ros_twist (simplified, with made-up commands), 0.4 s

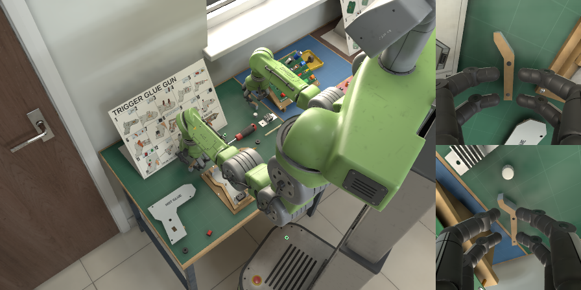R 525 -336 822, 16 -17 -97, 70 71 -1, 18, tips 19 -17 147, 18 17 147, -18 18 146, -18 -17 146. L 537 54 767, 0 0 -100, -99 -11 0, 20, tips 18 18 130, 18 -18 131, -18 -18 131, -18 18 131. Base. Camera -36 635 2009, 36 -46 -81, -79 -61 0

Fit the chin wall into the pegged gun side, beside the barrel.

right_twist: {linear: {x: 0.000, y: 0.000, z: 0.000}, angular: {x: 0.00, y: 0.00, z: 0.00}}
right_gripper: {position: 0.018}
right_thumb: {thumb_x: 0.000, thumb_y: 0.000, thumb_z: 0.000}
right_index: {index_x: 0.000, index_y: 0.000, index_z: 0.000}
right_middle: {middle_x: 0.000, middle_y: 0.000, middle_z: 0.000}
right_ring: {ring_x: 0.000, ring_y: 0.000, ring_z: 0.000}
left_twist: {linear: {x: 0.000, y: -0.001, z: -0.019}, angular: {x: 0.00, y: 0.00, z: 0.00}}
left_gripper: {position: 0.019}
left_thumb: {thumb_x: 0.000, thumb_y: 0.000, thumb_z: 0.000}
left_index: {index_x: 0.000, index_y: 0.000, index_z: 0.000}
left_middle: {middle_x: 0.000, middle_y: 0.000, middle_z: 0.000}
left_ring: {ring_x: 0.000, ring_y: 0.000, ring_z: 0.000}
cmd_vel: {linear: {x: 0.000, y: 0.000}, angular: {z: 0.000}}
